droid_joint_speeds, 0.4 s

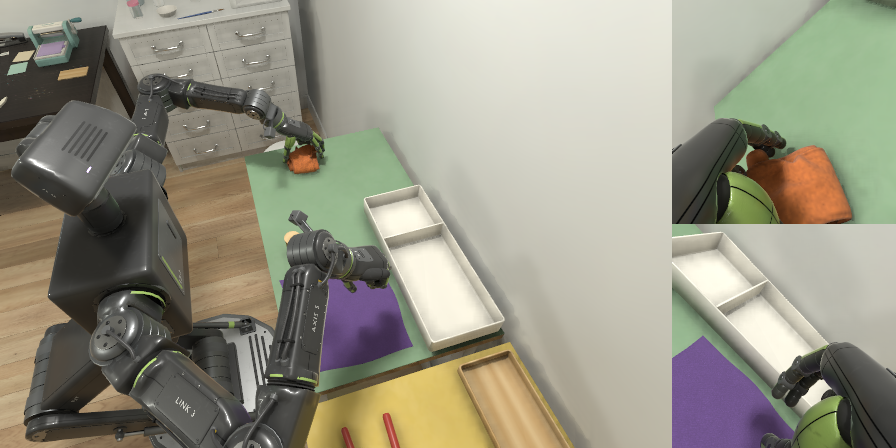R joints 103 56 -83 119 76 -79 53, 464 -179 919, 0 0 -100, 98 22 0, 32, tips 15 23 124, 23 70 125, 6 71 125, -10 40 66, -21 39 60. L joints 124 82 -124 115 74 -56 35, 459 371 817, 0 0 -100, -100 7 0, 96, tips 15 10 124, 24 -104 125, 6 -104 126, -10 -41 66, -21 -39 59. Torso joints 241. Base. Camera 315 -593 1619, 15 63 -76, 96 -29 -5

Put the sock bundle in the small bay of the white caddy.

[0.00, 0.00, 0.00, 0.00, 0.00, 0.00, 0.00, 0.66, 0.000, 0.000, 0.000, 0.000, 0.000, 0.000, 0.000, 0.000, 0.000, 0.000, 0.000, 0.000, 0.000, 0.000, 0.000, -0.13, 0.00, -0.05, 0.00, -0.13, 0.14, 0.08, 0.01, 0.000, 0.000, 0.000, 0.000, 0.000, 0.000, 0.000, 0.000, 0.000, 0.000, 0.000, 0.000, 0.000, 0.000, 0.000, 0.000, 0.000, 0.000, 0.000]
